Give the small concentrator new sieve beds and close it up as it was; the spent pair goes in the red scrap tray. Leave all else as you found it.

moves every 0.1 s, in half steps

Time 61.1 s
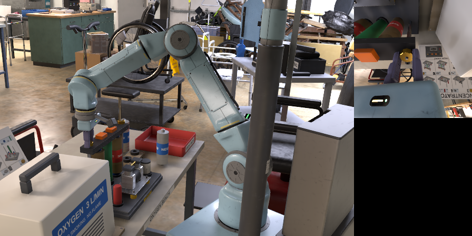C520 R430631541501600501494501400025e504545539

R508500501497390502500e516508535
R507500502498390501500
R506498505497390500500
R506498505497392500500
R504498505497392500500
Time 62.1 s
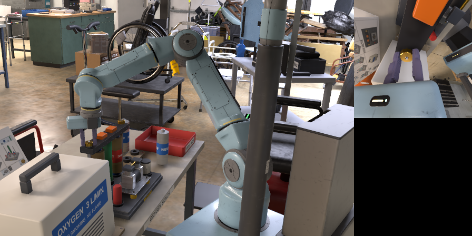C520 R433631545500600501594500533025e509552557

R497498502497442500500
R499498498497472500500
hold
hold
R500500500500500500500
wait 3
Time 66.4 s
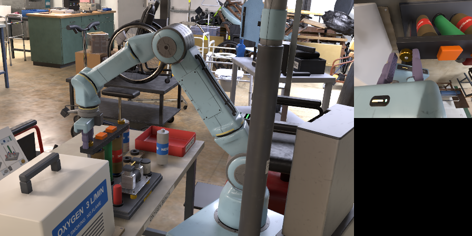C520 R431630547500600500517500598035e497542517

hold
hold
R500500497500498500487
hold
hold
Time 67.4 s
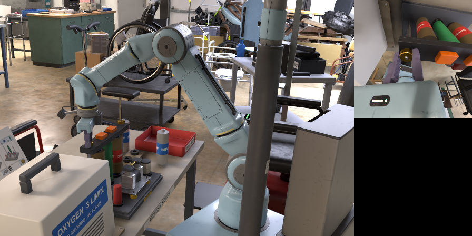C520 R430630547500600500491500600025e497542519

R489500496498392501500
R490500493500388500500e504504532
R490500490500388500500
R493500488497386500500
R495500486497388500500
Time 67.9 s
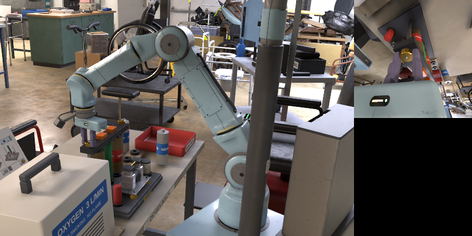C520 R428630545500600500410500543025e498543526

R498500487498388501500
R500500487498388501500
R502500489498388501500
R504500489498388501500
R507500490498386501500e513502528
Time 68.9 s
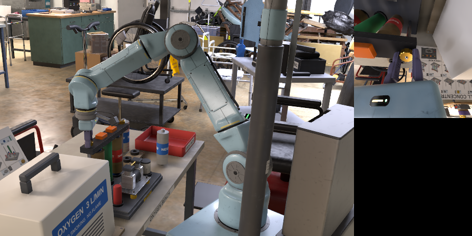C520 R431630541500600500510500400025e504544539

R510498503498392501500
R506498505498392501500
R506498508498392501500
R503498508498394501500
R502498509498396501500e509516538
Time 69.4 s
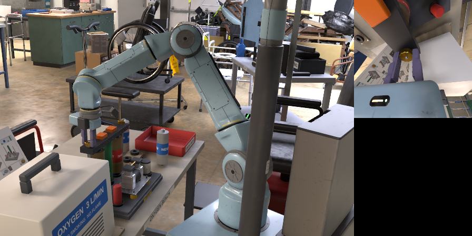C520 R433630543500600501589500455025e507546547

R500498510498398501500
R497498510498396501500
R496498508498400501500
R493498508498410501500
R495498506498432501500
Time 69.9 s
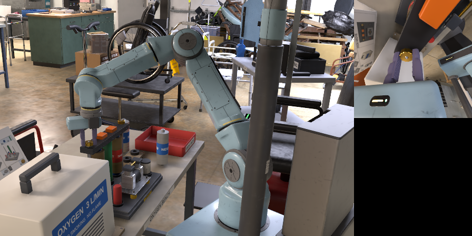C520 R433630545500600501590499544025e509551555

R497498502498466501500
R497498500
hold
hold
R500500500500500500500
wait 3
R500500500500500500510
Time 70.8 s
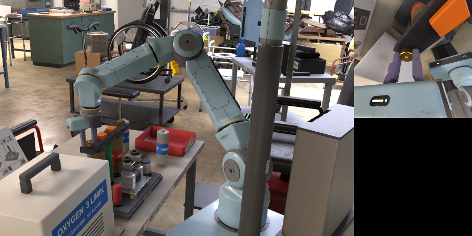C520 R433630546500600501582500558025e509551556

R500500500500500500509
hold
hold
R502500499500512500500
R505500496498542501500
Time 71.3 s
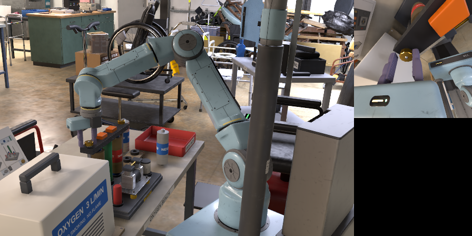C520 R433630546500600501584500555034e509551556

R508498491500570500500
R507498490500590500500
R502500486500598500500
R500500487500602500500
R496500485500604500500e491488472
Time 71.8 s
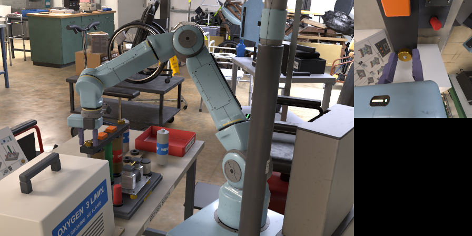C520 R434630543500600500597500476034e509546548

R494500485502604499500e490492473
R492500489500604497500
R489500488500606500500
R487500492500608500500
R485500496502608499500
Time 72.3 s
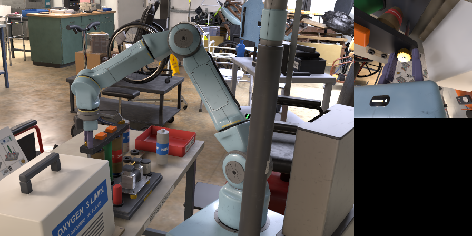C520 R432630540500600500533500406034e505544540

R484500499502610499500
R484500502502612499500
R484500505502612499500
R486500508500612500500e485502484
R490500510500610500500
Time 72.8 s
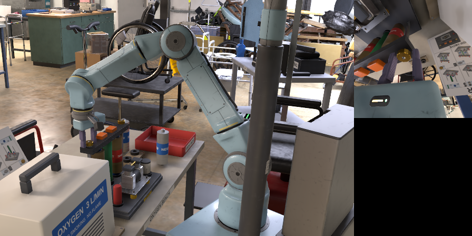C520 R427630540500600500434500425034e501544533

R491500514502610499500
R492500513502612499500
R496500515500612500500
R502500516500612500500
R505502516500612500500
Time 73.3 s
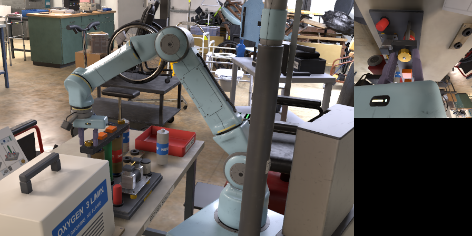C520 R426630545500600500402500521034e498544527

R508500514502612499500
R510500513502612499500e498496484
R512500509500612500500
R514500509500612500500
R514500502500604500500
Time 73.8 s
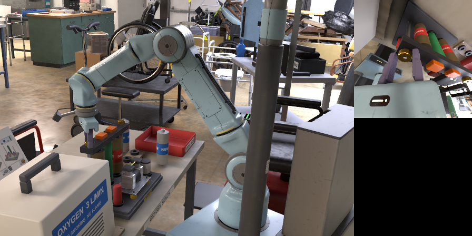C520 R429630548500600500469500595034e497543521

R512500496502592499500
R509500496502564499500
R503500498500530500500
R502500499
hold
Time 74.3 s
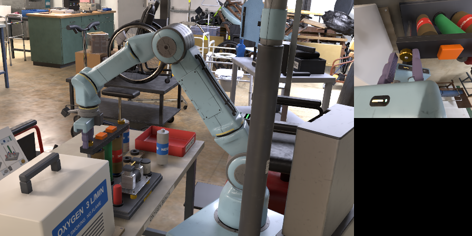C520 R431630547500600500518500598034e497542517

hold
R500500500500500500488
hold
hold
hold
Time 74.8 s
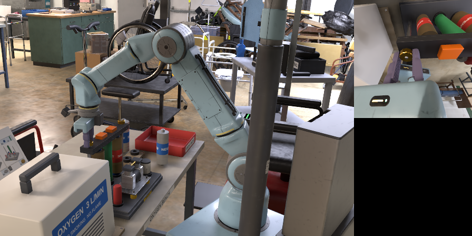C520 R431630547500600500518500598025e497542517

R497500500500482500500
R494500499500450500496
R490500497500420500500
R489500496498400501500
R488500494498390501500
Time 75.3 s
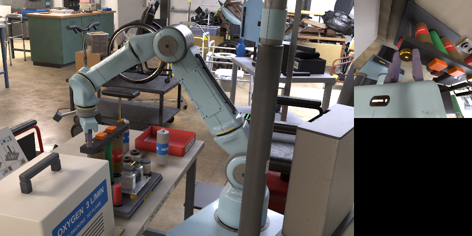C520 R429630547500600500455500589025e497542520

R490500493498388501500
R492500489498388501500
R493500488498388501500e507504530
R496500488498388501500e508504531
R498500487497388500500
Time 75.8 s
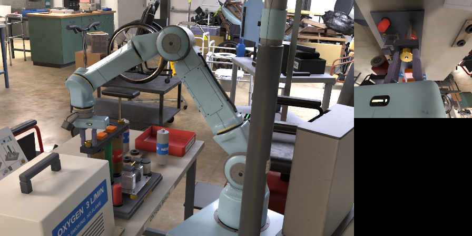C520 R427630544500600501400500504025e499543527

R500500487497388500500
R503500488498388501500
R506500488498388501500
R507500490498388501500
R508498491498388501500
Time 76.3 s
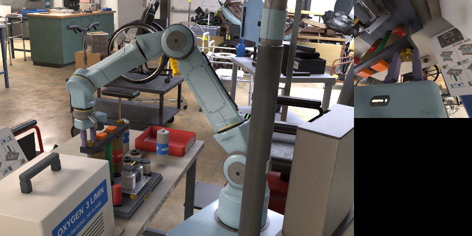C520 R429630541500600500447500415025e501544533

R511498494498388501500
R510498497498386501500e515504534
R512498499498388501500e516506535
R510498500498392501500
R510498503498392501500
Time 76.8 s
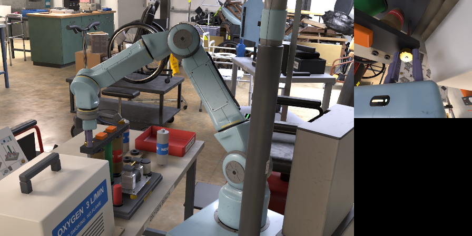C520 R432630541500600501547500412025e505545541

R508498504498392501500
R506498508498394501500
R503498508498396501500
R502498509498398501500
R499498508497398500500e505518536
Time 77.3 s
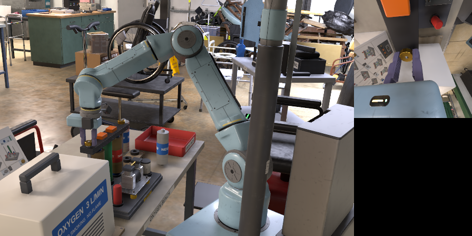C520 R433630544500600501599500490025e508547549

R499498508497398500500
R496498508498404501500
R495498506498416501500
R495498504498446501500
R497498500498478501500
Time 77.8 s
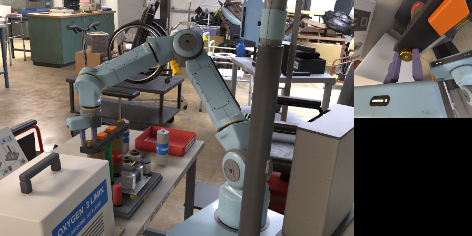C520 R433630546500600500582500557025e509551555

hold
hold
R500500500500500500500
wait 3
R500500500500502500510
R500500500500500500509
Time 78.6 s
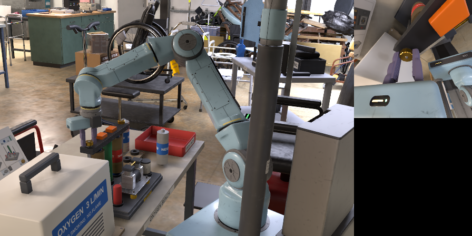C520 R433630546500600500582500557029e509551555

R500500500500500500500
hold
R502500499500508500500
R505500496500538500500
R508498494500568500500
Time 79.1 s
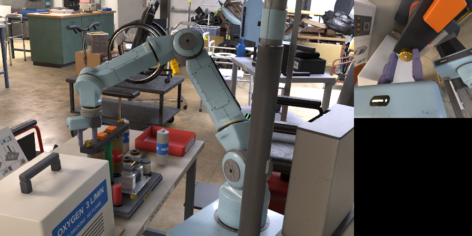C520 R434630545500600500591500541034e509550554

R507498490500590500500
R504500485500598500500
R499500486500602500500
R498500487500602500500e492488473
R495500486502604499500e490490473
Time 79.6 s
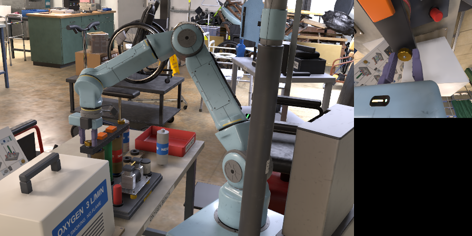C520 R434630542500600500587500451034e508546547

R490500487502604499500
R487500490500606500500
R488500494500606500500
R486500495502608499500
R485500496502610499500
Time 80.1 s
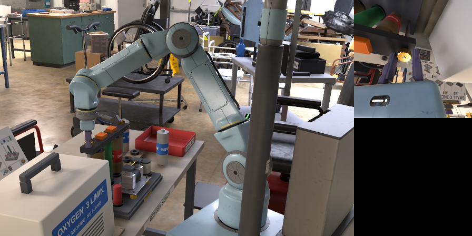C520 R430630539500600500505500400034e504543538

R483500500502610499500
R485500506502612499500e483504480
R486500508500614500500
R488502511500614500500
R490500513500612500500
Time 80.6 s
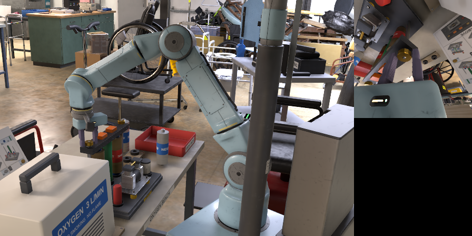C520 R427630541500600500415500447034e500544532

R494500515502612499500
R496500515502612499500
R501500514500610500500
R504500515500610500500
R506500515500612500500
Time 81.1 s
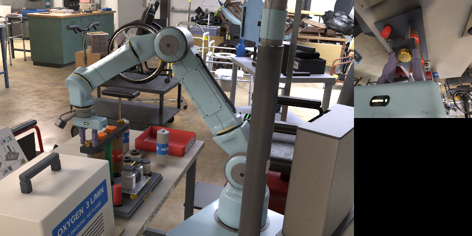C520 R427630546500600500412500548034e497544525

R510500513500612500500e498496484
R513500510500612500500e501496484
R514500509502612499500
R514500502502606499500
R512500496500594500500
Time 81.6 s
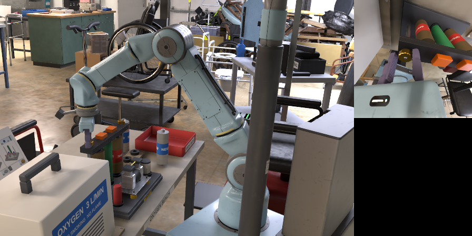C520 R430630548500600500496500600034e497543519

R509500496500568500500
R505500496500532500500
hold
hold
hold
R500500500500500500488
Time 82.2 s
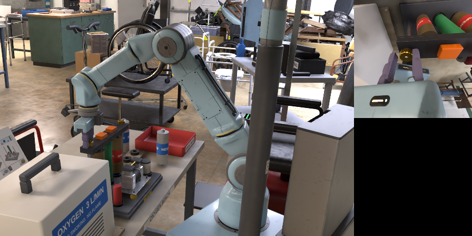C520 R431630547500600500518500598034e497542516

hold
hold
hold
R497500500500484500500
R494500499500452500496
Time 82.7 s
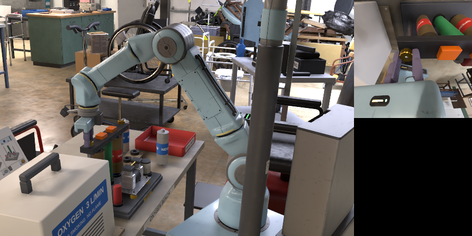C520 R431630547500600500509500600025e497542517

R492500499500424500500
R489500496500402500500
R488500494498392501500
R490500493498388501500
R490500490498386501500e506504531
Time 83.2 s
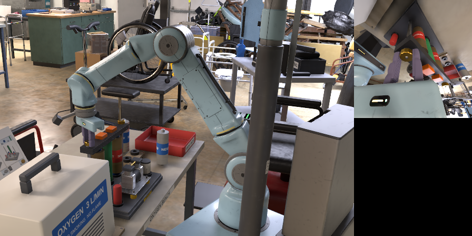C520 R428630546500600500423500564025e497543522

R493500488498388501500e506504531
R495500486498388501500e506502525
R498500487498388501500e506502525
R500500487498388501500
R503500488500388500500
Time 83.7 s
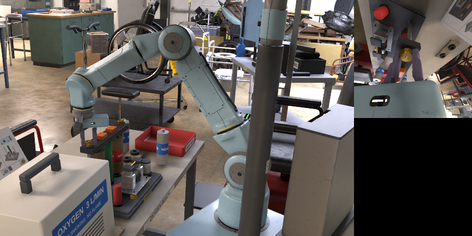C520 R427630543500600500406500465025e500543529

R506500488500388500500
R507500490497388500500
R508500491497388500500
R510500493498388501500
R509500496498388501500
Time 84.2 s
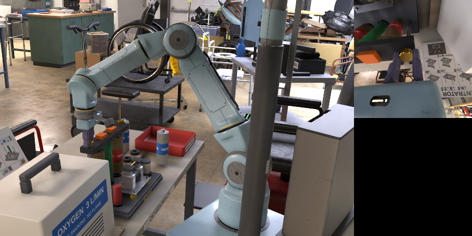C520 R430630541500600500485500401025e503543535

R510500497498390501500e515504534
R510498500498390501500
R510498503498390501500
R508498504498392501500
R506498505498394501500
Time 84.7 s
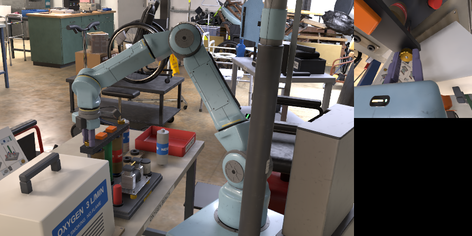C520 R433630542500600501576500435025e506545543

R503498508497396500500
R502498509497396500500
R499498508498396501500e508518537
R499498508498398501500
R496498508498404501500
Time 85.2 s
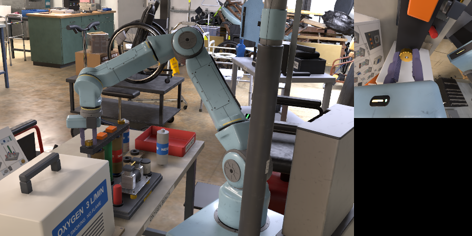C520 R433630545500600501597500526025e509549552

R495498506497414500500
R495498504497442500500
R497498500498476501500
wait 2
R500500500500500500500
hold
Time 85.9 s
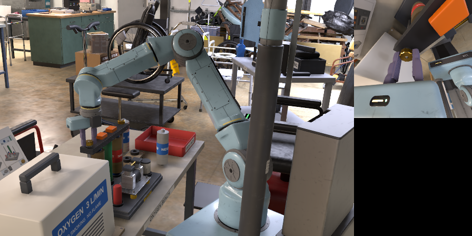C520 R433630546500600500582500557025e509551555

hold
hold
R500500500500500500510
R500500500500500500509
hold
hold
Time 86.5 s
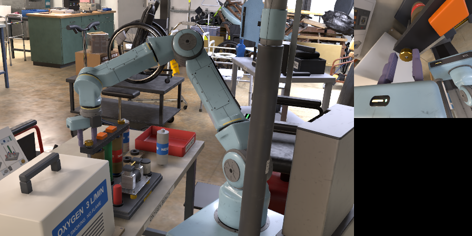C520 R433630546500600500582499557034e509551555

R502500499500506500500
R505500496500534500500
R508498494500566500500
R507498490500586500500
R503500488500598500500
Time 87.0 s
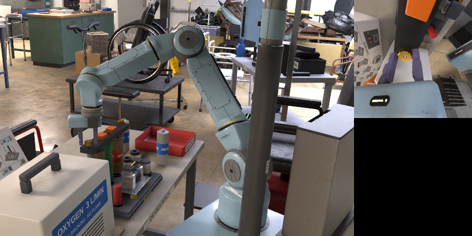C520 R434630544500600500600500509034e509548551

R499500486500602500500
R496500485500602500500e494488472
R495500486502604499500e491490472
R492500489502606499500e487490470
R489500488502606499500e486492468
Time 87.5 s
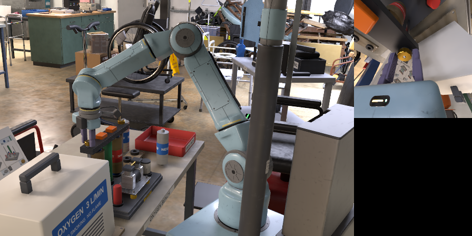C520 R433630540500600500563500422034e507544543

R487500492500606500500e486494471
R486500495500608500500e486496471
R486500498502610499500e484498472
R483500500502610499500
R484500505502612499500
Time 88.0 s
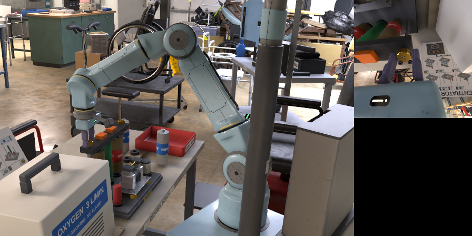C520 R429630540500600500465500406034e503544535

R486500508502612499500
R488500511500612500500
R490502513500612500500
R494502515502612499500
R495500514502614499500
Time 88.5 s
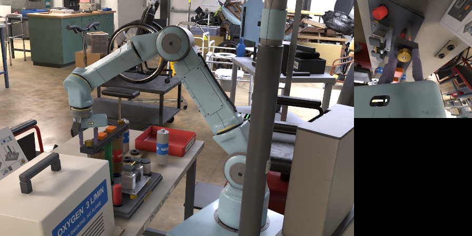C520 R426630543500600500401500485034e498544528

R501500514500612500500e495500486
R505500516500610500500
R508500517500612500500
R508500511500612500500
R513500510502612499500
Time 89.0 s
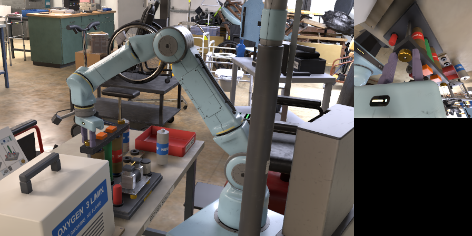C520 R428630547500600500438500579034e497543523

R514500509502612499500
R512500503500608500500
R510500497500594500500
R509500496500570500500
R506500495500536500500
